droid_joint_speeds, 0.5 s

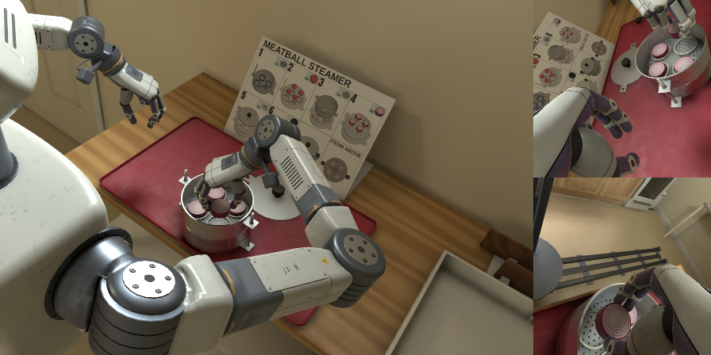R joints 69 27 -78 88 107 -80 -75, 470 -33 137, 0 -1 -100, -64 77 -1, 40, tips 14 19 124, 24 74 125, 6 74 125, -10 42 56, -22 42 51. L joints 89 69 -96 113 96 -48 -14, 501 236 206, 0 0 -100, -58 82 0, 25, tips 15 -27 125, 24 -67 126, 6 -67 125, -10 -40 66, -21 -39 59. Torso joints 799. Base. Camera -104 -451 952, 62 34 -71, 58 -80 12

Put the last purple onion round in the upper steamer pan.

[-0.02, -0.01, 0.00, -0.02, 0.00, 0.01, -0.03, 0.74, 0.000, 0.000, 0.000, 0.000, 0.000, 0.000, 0.000, 0.000, 0.000, 0.000, 0.000, 0.000, 0.000, 0.000, 0.000, 0.00, 0.00, 0.00, 0.00, 0.00, 0.00, -0.01, 0.74, 0.000, 0.000, 0.000, 0.000, 0.000, 0.000, 0.000, 0.000, 0.000, 0.000, 0.000, 0.000, 0.000, 0.000, 0.000, 0.000, 0.000, 0.000, 0.000]
